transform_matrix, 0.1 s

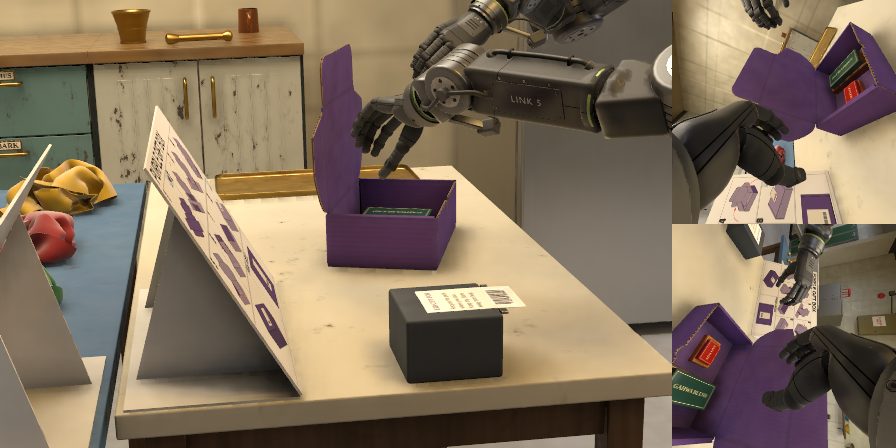R 474 -9 258, 60 -10 -80, 25 97 7, 48, tips 13 9 105, 18 69 105, 3 69 105, -10 70 102, -23 71 91. L 513 245 190, 53 -7 -85, -42 85 -33, 48, tips 13 -9 105, 18 -70 106, 3 -70 105, -10 -70 102, -23 -72 92. Base. Camera 214 1699 497, 23 -94 -26, -97 -23 -3
right matrix: -0.763 0.251 0.596 0.474 0.239 0.966 -0.100 -0.009 -0.600 0.066 -0.797 0.258; gripper: 0.048; thumb: 0.013 0.009 0.105; index: 0.018 0.069 0.105; middle: 0.003 0.069 0.105; ring: -0.010 0.070 0.102; little: -0.023 0.071 0.091
left matrix: -0.740 -0.421 0.525 0.513 -0.529 0.846 -0.067 0.245 -0.416 -0.327 -0.848 0.190; gripper: 0.048; thumb: 0.013 -0.009 0.105; index: 0.018 -0.070 0.106; middle: 0.003 -0.070 0.105; ring: -0.010 -0.070 0.102; little: -0.023 -0.072 0.092
base: 0.000 0.000 0.000

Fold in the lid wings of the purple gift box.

right matrix: -0.683 0.199 0.702 0.495 0.189 0.978 -0.093 -0.012 -0.705 0.069 -0.706 0.277; index: 0.018 0.070 0.105; ring: -0.010 0.071 0.102; little: -0.023 0.072 0.092
left matrix: -0.755 -0.234 0.613 0.522 -0.373 0.921 -0.108 0.235 -0.539 -0.311 -0.783 0.187; gripper: 0.049
